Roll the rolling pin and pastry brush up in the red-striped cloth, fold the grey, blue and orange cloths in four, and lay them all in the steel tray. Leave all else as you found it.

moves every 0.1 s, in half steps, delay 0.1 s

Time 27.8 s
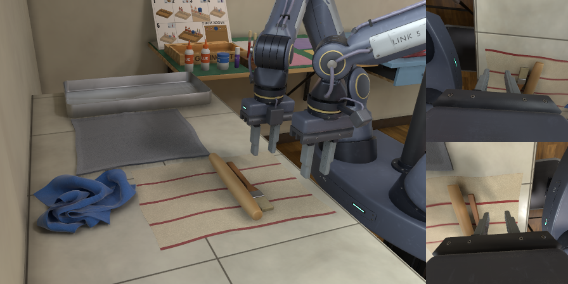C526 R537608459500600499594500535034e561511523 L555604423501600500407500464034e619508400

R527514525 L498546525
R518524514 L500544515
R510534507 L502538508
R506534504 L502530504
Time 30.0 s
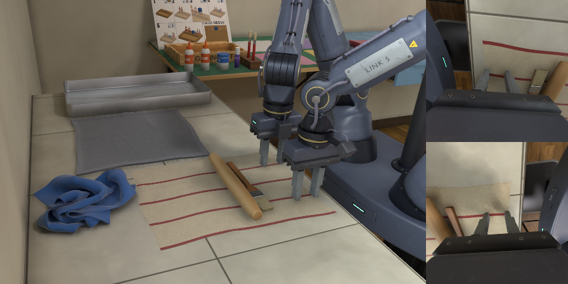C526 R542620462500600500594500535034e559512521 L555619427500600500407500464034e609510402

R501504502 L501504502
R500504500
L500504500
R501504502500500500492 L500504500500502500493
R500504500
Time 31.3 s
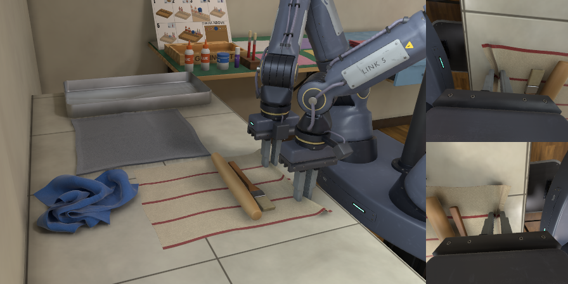C526 R540620462501600500594499535003e558512520 L553620427500600500406500465003e607510402

R497504499500500500495 L497504499500500500495
R497504499 L497504499
R496504500 L496502497
R496504500 L496502497
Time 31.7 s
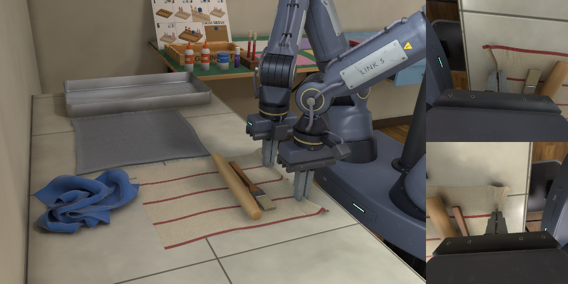C526 R539620461501600500594499535002e557512520 L552620426500600500406500465003e606511402

R497504499 L497502499
R497502499
L500504500
hold
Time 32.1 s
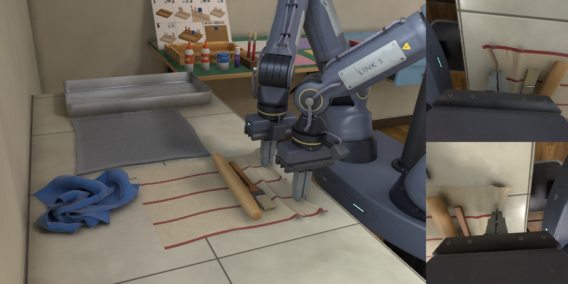C526 R538620461501600500594499535002e557513520 L551620426500600500406500465002e606511402

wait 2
R500490500501500502500 L500490500
R497478499 L497476499
R495468498 L495468498501500502500
R492466497 L492466497
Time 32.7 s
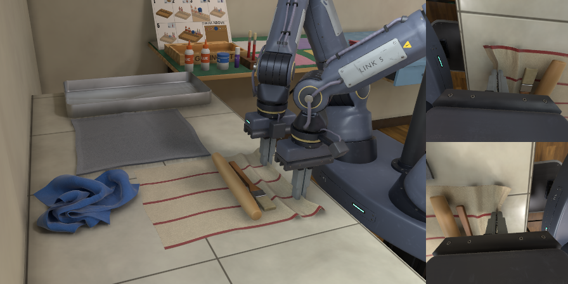C526 R537617461500600500594500535002e559512521 L551617426500600500406500465002e608510401

R486464493501500497500 L487464495501500497500
R481466493503500492500 L483466492502500490500
R476468491504500489500 L476468491504500489500
R471468489504500489500 L470468488506500489500
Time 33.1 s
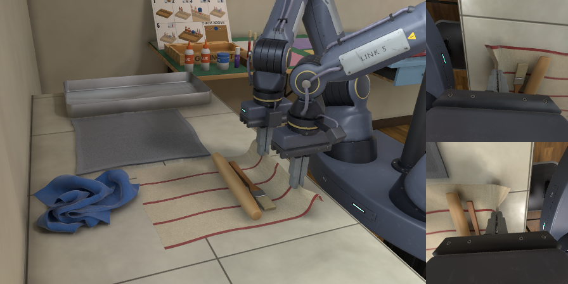C526 R534609460504600501593496535002e558512521 L547609424504600501407504465002e607511400

R467472487507500486500 L467472487507500486500
R463478486507500481500 L463478486505500482500
R460484485507500481500 L459484484507500481500
R455488484507500481500 L456488485507500481500
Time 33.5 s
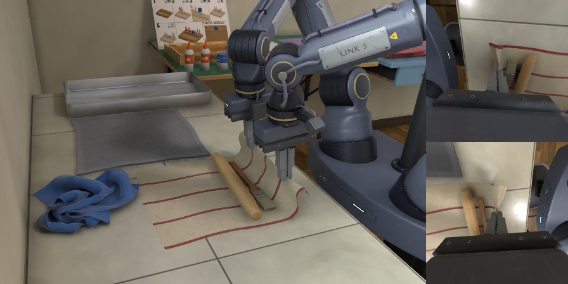C526 R526604457516599506592483535002e550517516 L539604421515599506408516465002e598515400

R454496482509500481500 L454496482508500479500
R454504482508500479500 L454504482508500479500
R457510483508500479500 L457512483508500479500
R457514485508500479500 L457514485508500479500
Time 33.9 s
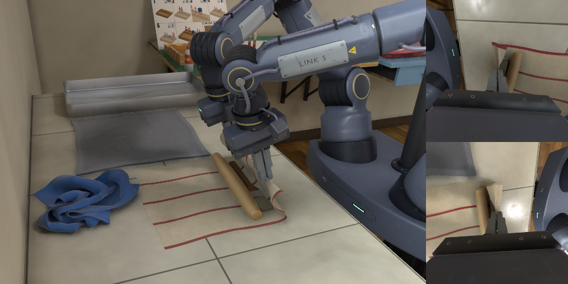C526 R516603452531594512588467534002e539527506 L529603417531594512412533467002e582525399

R461518487509500481500 L461516487506500480500
R465520487509500481500 L465520487507500481500
R473522489507500481500 L473522489507500481500
R478522490507500481500 L478522490507500481500
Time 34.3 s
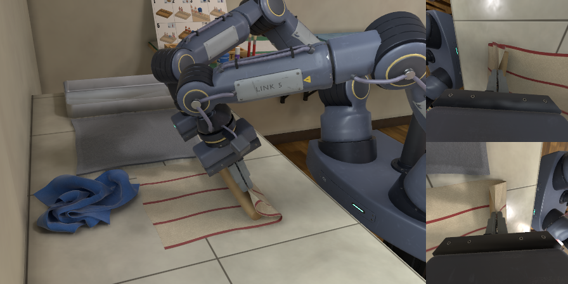C526 R507608449545588517582452531002e530540496 L520608414545588517418548469002e569539400

R482522495507500486500 L482524495506500484500
R488522497504500489500 L489522496504500489500
R495522498504500489500 L494520496504500489500e472546515
R497520499504500489500 L496518497505500491500e473538523
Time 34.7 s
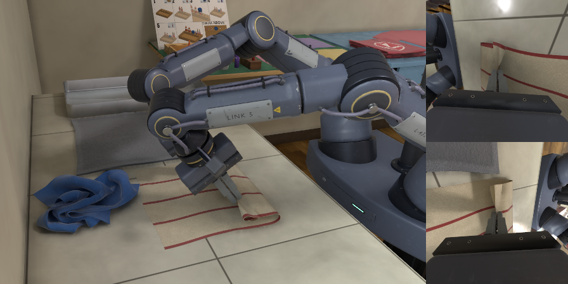C526 R503613448554582521576442529002e526551490 L516613413554582521424558471002e561550402

L498512501502500495500
R501502502
R503498501
hold
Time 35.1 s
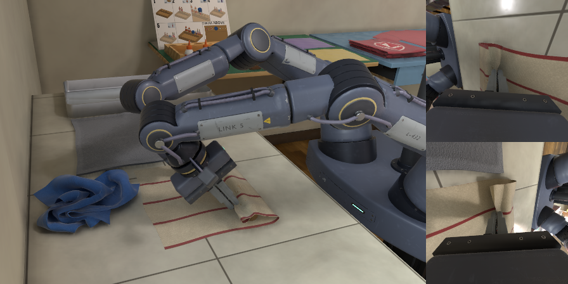C526 R503615448557579522574439528002e525554488 L516615413557579522426561472002e559553405

hold
R502498499500500500520 L503500501500500500520
L504498500e495500513
R504498500 Le494498520
hold
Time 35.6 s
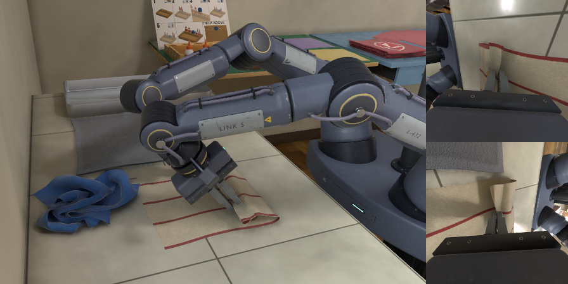C526 R503615448557579522574439528009e525554488 L516615413557579522426561472021e559552407

R503496501 L503496501e494502516
R500496500 L500496500e495504518
R489496496500502504500 L490498498498502505500e492512502
R476498491498500510500 L479500492497502508500
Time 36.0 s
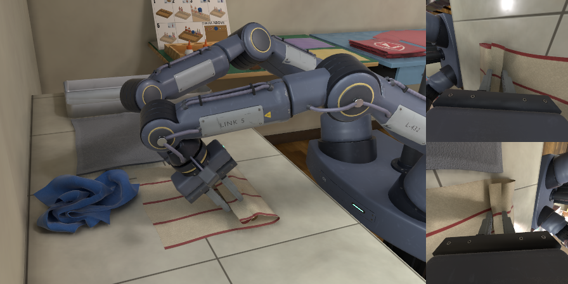C526 R502614447556580521575440528022e525554488 L515614413556580521425560472022e559552409

R471498489495500513500 L472498487496500511500
R473496490493500514500 L473496489495500513500
R484490494492500517500 L484490494493500519500
R497482499490500522500 L496480500491500524500
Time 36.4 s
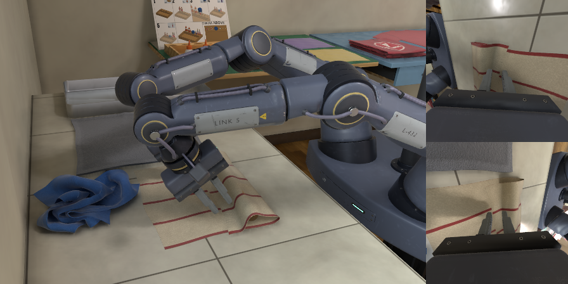C526 R496613445546587517582451531022e526553487 L509613410546587517418549470022e559552409

R508470503492500526500 L505468502490500527500
R511462504492500526500 L510464502489500525500
R512464503489500525500 L512464503491500524500
R513468505489500525500 L516468506491500524500
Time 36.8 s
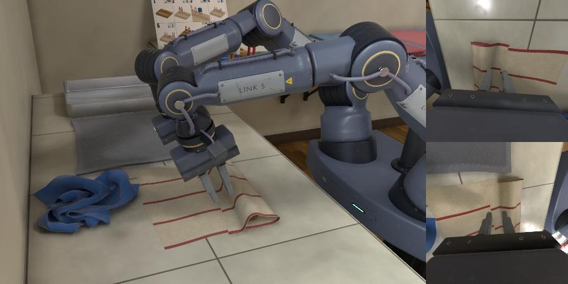C526 R498606446528595510589470533022e532537496 L511606411529595511411531467022e569535410

R519472507491500524500 L521472508491500524500
R527476510492500521500 L527476510491500524500
R534480511492500521500 L532480512492500521500
R540482515492500521500 L540482515492500521500
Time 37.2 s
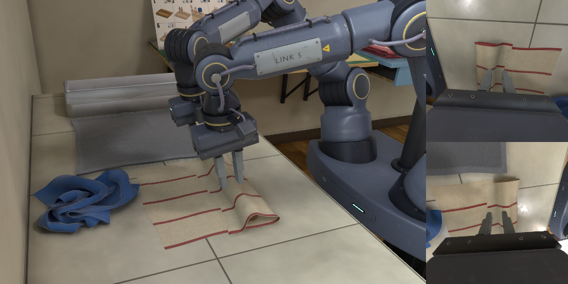C526 R503602447513599505593486535022e541525505 L516602413514599505407515466022e583521410

R546484518492500521500 L546484518492500521500
R549488519491500519500 L548486517494500520500
R532492512494500511500 L532492512497500512500
hold
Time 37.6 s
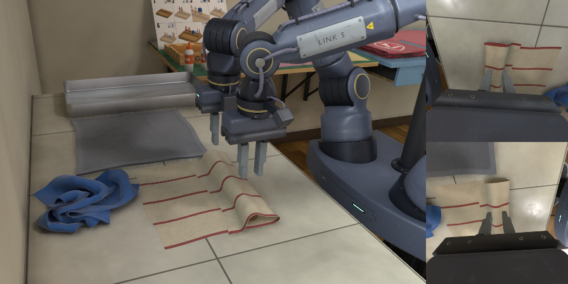C526 R511599451500600500594500535022e551516514 L525599416500600501406500465022e598512410

hold
hold
R463500478500500500512 L461500483498500501512
R426504455 L420502465
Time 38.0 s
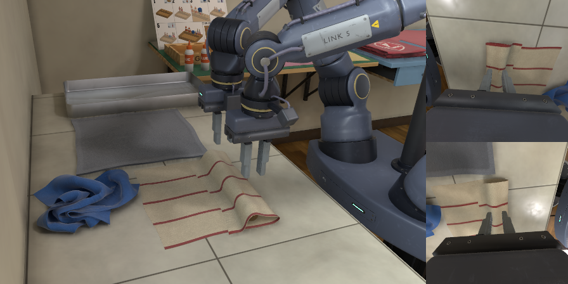C526 R508599449500600500594500535022e549518512 L521599415499600500406500465022e595513411

R412512448502500499500 L406510455499498498500
R420510451 L416512462
R430510458 L427512466
R438514463 L436514470
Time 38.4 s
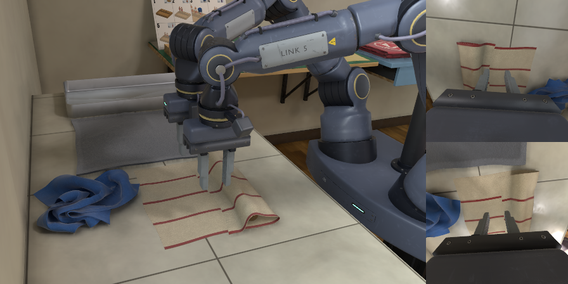C526 R490602438501600501594499535034e538530498 L502602406501600500407501464034e578525410

R449516471 L447516476
R459518477 L456516481
R466520483 L464520484
R474524486 L473524489
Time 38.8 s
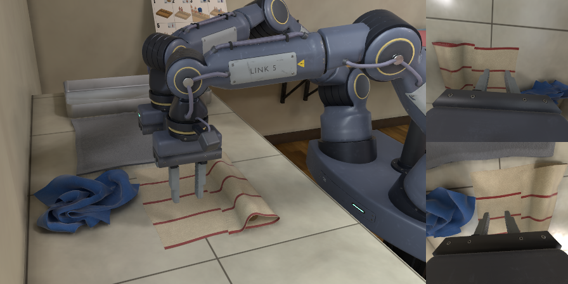C526 R480606433501600501594499535034e533540490 L491606401501600500407501465034e569536409

R477528489 L478528490
R481532491 L481532493
R486536493 L487538495
R493536494 L491536495
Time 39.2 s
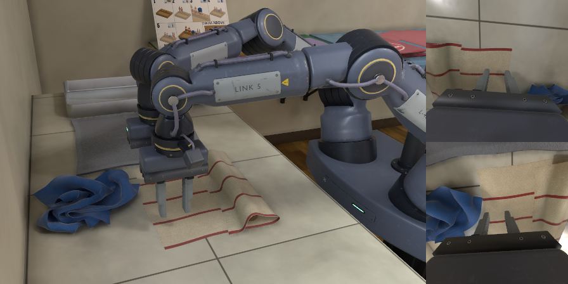C526 R475613430501600501594499535034e530547486 L487613399501600500407501464034e564542408

R499524498 L495522498
hold
hold
hold
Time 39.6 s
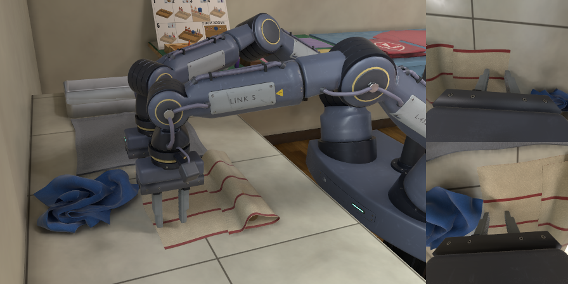C526 R475616430500600500594499535034e530548485 L486616399500600500407500464034e563544408

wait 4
R503498501
hold
hold
R503504501 L503504501
R503514501 L503514501
R503518501 L503518501
